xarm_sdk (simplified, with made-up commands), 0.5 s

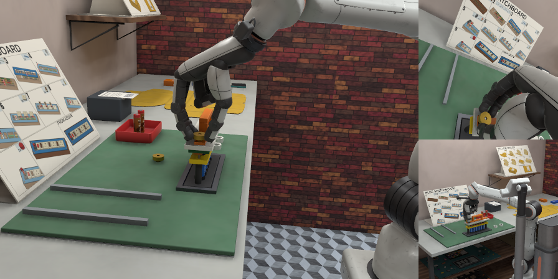R 541 101 129, 1 2 -100, 93 -37 0, 19, tips 20 47 176, 34 86 178, 9 89 179, -14 59 81, -31 58 73. Base. Camera 439 895 368, 10 -95 -30, -99 -12 4
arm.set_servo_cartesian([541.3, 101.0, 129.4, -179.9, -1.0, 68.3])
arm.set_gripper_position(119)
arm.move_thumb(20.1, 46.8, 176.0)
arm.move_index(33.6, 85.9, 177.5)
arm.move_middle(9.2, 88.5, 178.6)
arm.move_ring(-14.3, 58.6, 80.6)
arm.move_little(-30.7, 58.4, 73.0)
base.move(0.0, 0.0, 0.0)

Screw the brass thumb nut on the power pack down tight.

arm.set_servo_cartesian([542.6, 101.2, 129.7, -179.8, -0.5, 59.3])
arm.set_gripper_position(30)
arm.move_thumb(23.8, 55.0, 174.3)
arm.move_index(33.2, 84.2, 177.3)
arm.move_middle(8.9, 83.0, 176.1)
arm.move_ring(-14.1, 60.5, 79.2)
arm.move_little(-30.6, 59.1, 72.4)
